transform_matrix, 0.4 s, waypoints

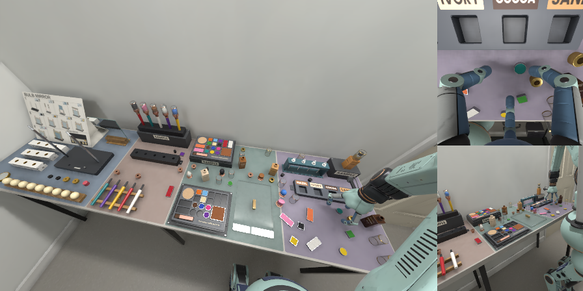R 355 -264 44, 0 0 -100, -51 -86 0, 72, tips 0 -44 146, 38 22 146, -38 22 146. Base. Camera 49 224 713, 65 12 -75, 18 -98 0
matrix: 0.863 -0.506 -0.003 0.355 -0.506 -0.863 0.005 -0.264 -0.005 -0.002 -1.000 0.044; gripper: 0.072; thumb: 0.000 -0.044 0.146; index: 0.038 0.022 0.146; middle: -0.038 0.022 0.146
base: 0.000 0.000 0.000

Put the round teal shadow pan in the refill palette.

matrix: 0.863 -0.506 -0.003 0.364 -0.506 -0.863 0.004 -0.280 -0.005 -0.002 -1.000 0.044; gripper: 0.036; thumb: 0.000 -0.028 0.133; index: 0.021 0.011 0.133; middle: -0.021 0.012 0.132
base: 0.000 0.000 -0.001
